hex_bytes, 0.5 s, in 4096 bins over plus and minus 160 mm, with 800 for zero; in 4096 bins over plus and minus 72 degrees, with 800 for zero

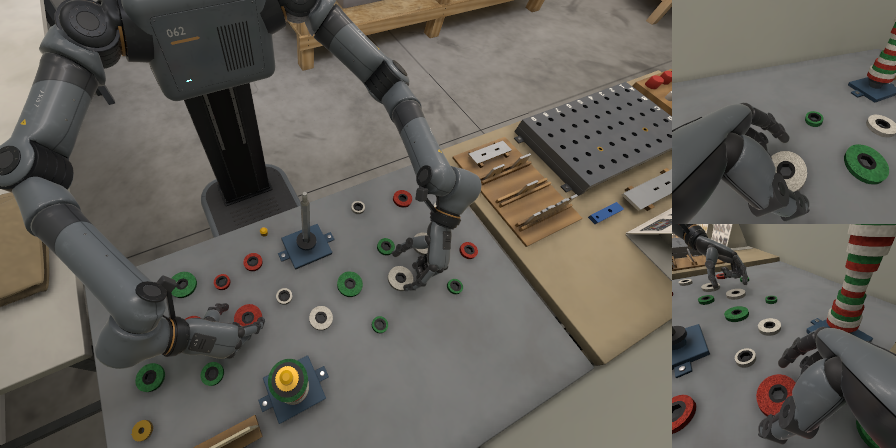R -158 718 176, 19 82 54, 90 7 -42, 45, tips 17 4 124, 27 87 125, 6 44 75, -13 40 66. L 202 714 291, -57 81 -12, -31 -8 95, 45, tips 17 -4 124, 27 -88 125, 6 -44 75, -13 -40 67. Camera 1555, 5 87 49, 100 -6 0

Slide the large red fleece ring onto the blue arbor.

7D281482C7FB8008038798008008008008008008008008008008008007FF8017FF800800800870800800800800800800800800800800800800
